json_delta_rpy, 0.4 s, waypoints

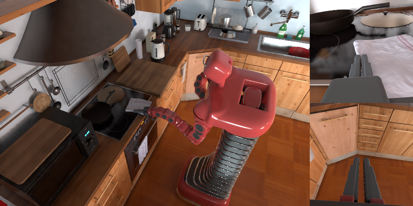R 183 -740 1047, 4 -81 -59, -100 -6 0, 8. L 723 30 918, 96 7 -27, 7 -100 0, 2. Camera 12 1071 2206, 32 -64 -69, -91 -42 -3

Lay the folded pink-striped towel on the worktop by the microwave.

{"right": {"position": {"x": 0.3, "y": 0.4, "z": 0.2}, "grip": 0.11}, "left": {"position": {"x": -3.0, "y": 168.5, "z": 1.5}, "rotation": {"roll": 0.5, "pitch": -0.1, "yaw": 0.7}, "grip": 0.00}}
